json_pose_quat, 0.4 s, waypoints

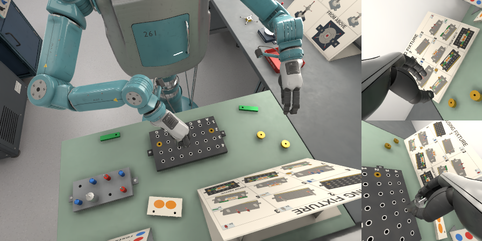R 483 -39 124, 0 0 -100, 76 64 0, 18, tips 15 29 124, 24 63 125, 6 60 124. L 493 317 185, 42 8 -91, -86 36 -37, 38, tips 15 -20 124, 24 -73 125, 6 -73 125. Base. Camera 759 -77 719, -50 9 -86, 25 97 -4
{"right": {"position": [0.483, -0.039, 0.124], "rotation": [0.000, -0.422, -0.907, 0.001], "gripper": 0.018, "thumb": [0.015, 0.029, 0.124], "index": [0.024, 0.063, 0.125], "middle": [0.006, 0.060, 0.124]}, "left": {"position": [0.493, 0.317, 0.185], "rotation": [0.198, -0.560, 0.799, -0.090], "gripper": 0.038, "thumb": [0.015, -0.020, 0.124], "index": [0.024, -0.073, 0.125], "middle": [0.006, -0.073, 0.125]}, "base": [0.000, 0.000, 0.000]}

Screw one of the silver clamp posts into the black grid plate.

{"right": {"position": [0.440, 0.088, 0.112], "rotation": [0.000, -0.421, -0.907, 0.000], "gripper": 0.003, "thumb": [0.017, 0.042, 0.120], "index": [0.022, 0.053, 0.122], "middle": [0.006, 0.056, 0.123]}, "left": {"rotation": [0.198, -0.560, 0.800, -0.091]}}
